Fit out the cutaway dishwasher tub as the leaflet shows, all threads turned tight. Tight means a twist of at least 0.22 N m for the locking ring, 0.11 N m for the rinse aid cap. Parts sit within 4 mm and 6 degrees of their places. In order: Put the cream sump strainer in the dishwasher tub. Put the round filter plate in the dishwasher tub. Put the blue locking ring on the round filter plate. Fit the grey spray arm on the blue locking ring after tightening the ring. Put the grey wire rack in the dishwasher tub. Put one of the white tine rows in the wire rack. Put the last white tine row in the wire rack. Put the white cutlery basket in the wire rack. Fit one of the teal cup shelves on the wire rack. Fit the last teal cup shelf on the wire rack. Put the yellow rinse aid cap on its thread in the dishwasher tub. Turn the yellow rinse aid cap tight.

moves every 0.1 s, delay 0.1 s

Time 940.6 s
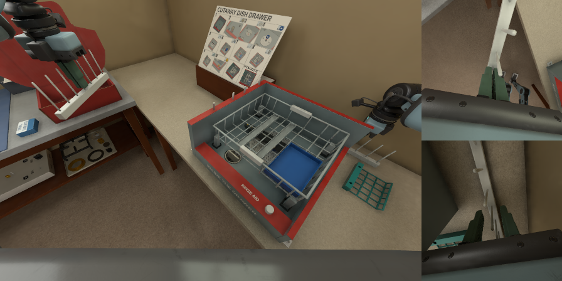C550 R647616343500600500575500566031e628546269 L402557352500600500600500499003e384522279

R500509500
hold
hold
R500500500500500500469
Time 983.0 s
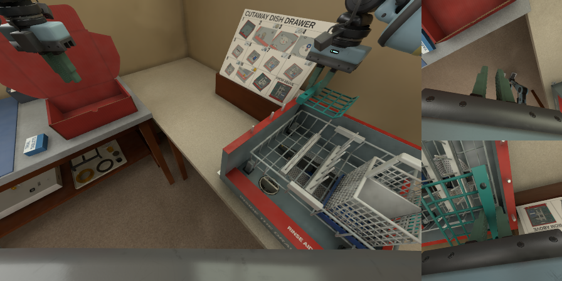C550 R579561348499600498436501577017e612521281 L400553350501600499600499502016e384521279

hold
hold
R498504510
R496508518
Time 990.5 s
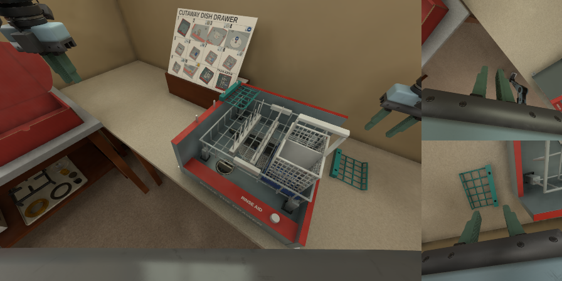C550 R629583324501600500419501558041e639535249 L400553351501600499600499502016e384521279

R497542499
R498536500
R499528500501501501500
R499522500
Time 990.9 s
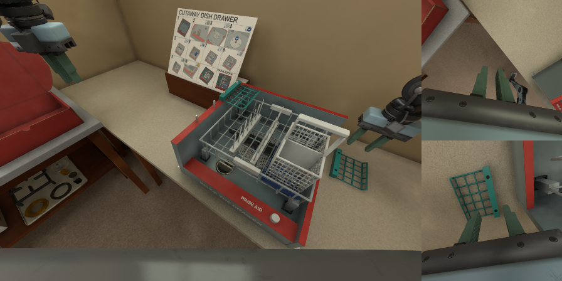C550 R627600324500600500419501559041e640540248 L400553351501600499600500502016e384521279

R500517499500500500500
R500510500
hold
hold
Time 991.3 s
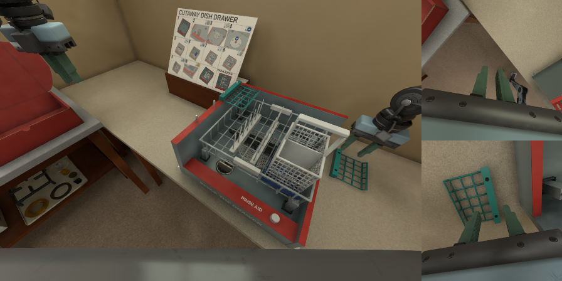C550 R627606324500600500420500559041e640542248 L400553351501600499600500502016e384521279

hold
R500508500e500498500
R500518500
R500526501
R499531501
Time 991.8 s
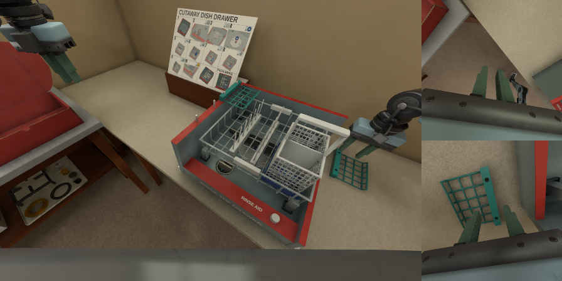C550 R627608324500600500420500559041e640542249 L400553350501600499600500502016e384521279

R500529500
R500524500
R500518500
R500513500
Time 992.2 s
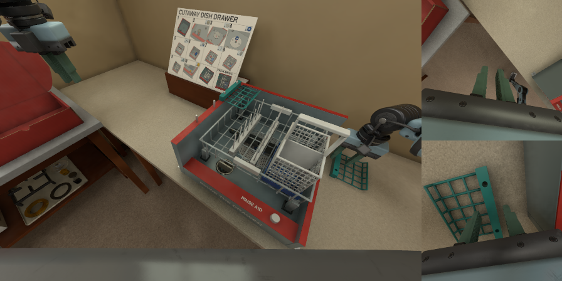C550 R627622324500600500420500559041e639546251 L400553350501600499600500502016e384521279

R500507500
hold
hold
hold
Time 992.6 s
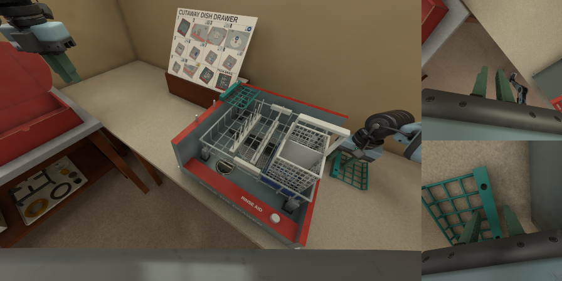C550 R627625324500600500420500559041e639547252 L400553350501600499600500502016e384521279

R500500500500500500468
hold
hold
hold
hold
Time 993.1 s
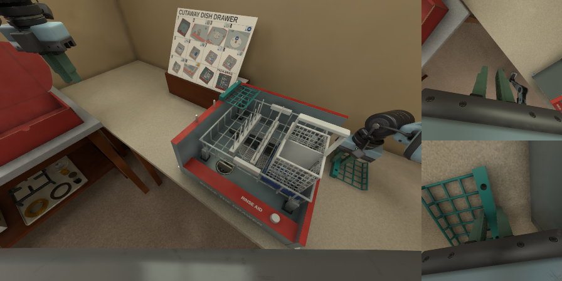C550 R627625324500600500420500559018e639547252 L400553350501600499600500502016e384521279

hold
R500493500
R499482500
R497467501
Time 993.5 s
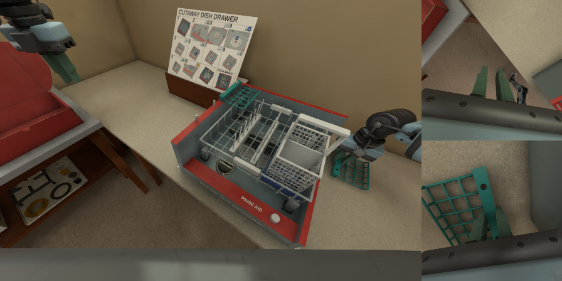C550 R627623324500600500419500559017e639546251 L400553350500600499600500502016e384521279

R494453501
R490445501e501483498
R486442501
R483441502
